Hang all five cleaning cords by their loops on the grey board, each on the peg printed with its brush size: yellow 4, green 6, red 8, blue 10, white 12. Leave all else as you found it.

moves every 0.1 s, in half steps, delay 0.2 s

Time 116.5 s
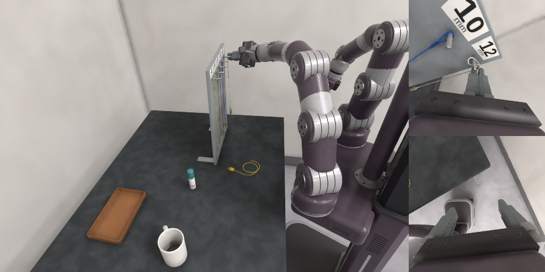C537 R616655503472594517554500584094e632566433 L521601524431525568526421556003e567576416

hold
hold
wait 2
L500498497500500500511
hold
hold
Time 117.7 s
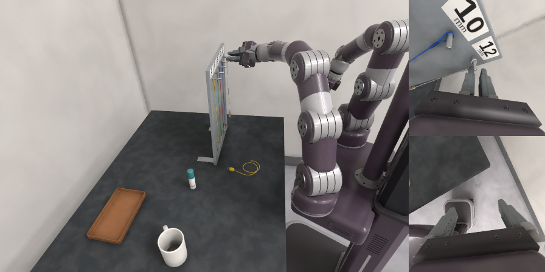C537 R616655503472594517554500584094e632566433 L521601524431526568526421556014e567576416

L517536465
L543518457
L565496450
L576482444
L575476443500498500540
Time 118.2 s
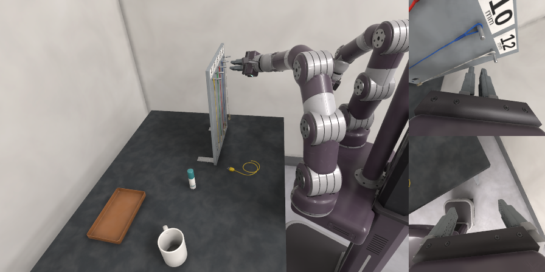C537 R616655503472594517554501584094e632566433 L526609517431525568526421556014e569575412

L564476445500498500540
L547482455498500499540
L530488468498500499540
L517492480498498499538
hold
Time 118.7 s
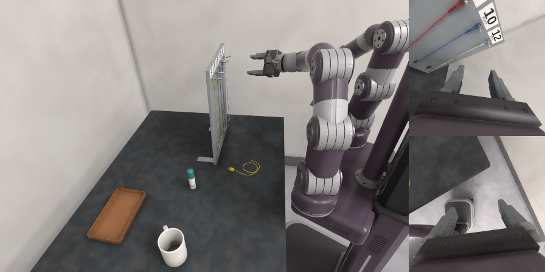C537 R616655503472594517553501584094e632566433 L543604503431525568527421555056e574570399

L501496498500500500500
hold
L500498497
hold
hold
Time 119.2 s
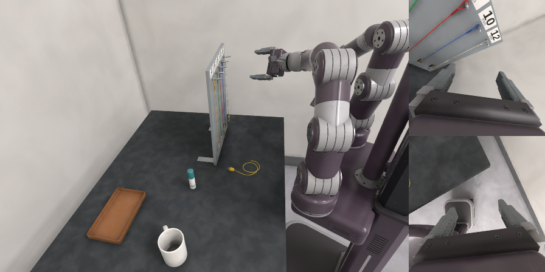C537 R616655503472594517554500584094e632566433 L545603501431525568526421556094e575569397

hold
hold
hold
hold
hold
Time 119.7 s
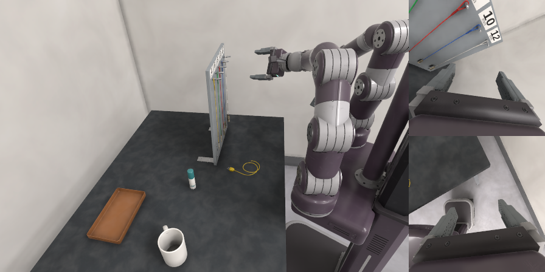C537 R616655503472594517554500584094e632566433 L545603501431525568526421556094e575569396

hold
hold
hold
hold
hold
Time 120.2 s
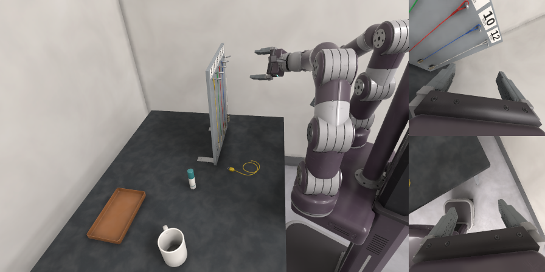C537 R616655503472594517554500584094e632566433 L545603501431525568526421556094e575569396

hold
hold
hold
hold
hold
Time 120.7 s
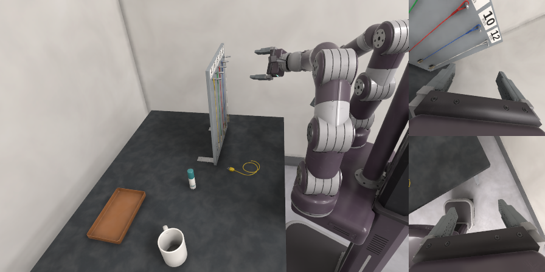C537 R616655503472594517554500584094e632566433 L545603501431525568526421556094e575569396

done
